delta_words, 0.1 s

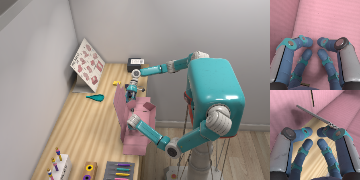R -109 1303 1428, -26 61 -74, -81 -56 -18, 16, tips 0 -15 124, 14 0 123, 0 14 123, -15 0 123. L -79 1325 1214, -8 81 58, 66 -40 64, 17, tips 0 15 123, 15 0 123, 0 -16 124, -16 0 124. Base. Camera 2196, -3 64 77, 100 5 0

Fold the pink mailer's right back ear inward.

R right 17 up 10 near 29 ccw 1 tipright 1 close 1i502500501m500500500r499500500 L right 1 down 13 near 3 tipnear 1 tipright 1 open 8t500500499i501500500m500492503r480500505 B500500500
